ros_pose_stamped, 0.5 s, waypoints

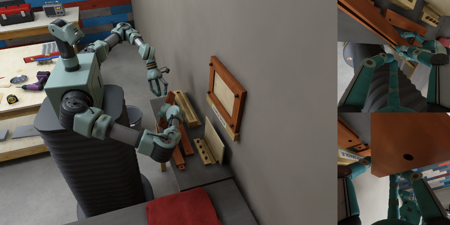R 404 118 922, -22 81 -55, -73 23 64, 26, tips 0 -52 147, 5 3 147, -5 3 147. L 393 189 996, 16 -48 -86, 79 -46 41, 22, tips 0 39 147, 8 -4 147, -8 -4 147. Base. Camera 366 -965 1841, 5 76 -65, 99 -11 -5
right_pose: {position: {x: 0.4042, y: 0.1181, z: 0.9224}, orientation: {x: -0.408, y: 0.779, z: 0.465, w: 0.103}}
right_gripper: {position: 0.0263}
right_thumb: {thumb_x: 0.0000, thumb_y: -0.0524, thumb_z: 0.1466}
right_index: {index_x: 0.0046, index_y: 0.0026, index_z: 0.1466}
right_middle: {middle_x: -0.0052, middle_y: 0.0026, middle_z: 0.1468}
left_pose: {position: {x: 0.3926, y: 0.1890, z: 0.9962}, orientation: {x: 0.855, y: 0.448, z: -0.041, w: 0.259}}
left_gripper: {position: 0.0217}
left_thumb: {thumb_x: 0.0000, thumb_y: 0.0393, thumb_z: 0.1466}
left_index: {index_x: 0.0076, index_y: -0.0040, index_z: 0.1466}
left_middle: {middle_x: -0.0076, middle_y: -0.0040, middle_z: 0.1466}
base: {forward: 0.0000, left: 0.0000, turn_left: 0.000}

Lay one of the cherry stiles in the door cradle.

right_pose: {position: {x: 0.3972, y: 0.1039, z: 0.9521}, orientation: {x: -0.318, y: 0.704, z: 0.632, w: 0.058}}
right_gripper: {position: 0.0386}
right_thumb: {thumb_x: 0.0000, thumb_y: -0.0243, thumb_z: 0.1417}
right_index: {index_x: -0.0243, index_y: -0.0143, index_z: 0.1206}
right_middle: {middle_x: 0.0250, middle_y: -0.0144, middle_z: 0.1205}
left_pose: {position: {x: 0.3927, y: 0.1889, z: 0.9962}, orientation: {x: 0.855, y: 0.448, z: -0.041, w: 0.259}}
left_gripper: {position: 0.0210}
left_index: {index_x: 0.0067, index_y: -0.0041, index_z: 0.1462}
left_middle: {middle_x: -0.0067, middle_y: -0.0041, middle_z: 0.1462}
base: {forward: 0.0000, left: -0.0001, turn_left: 0.000}
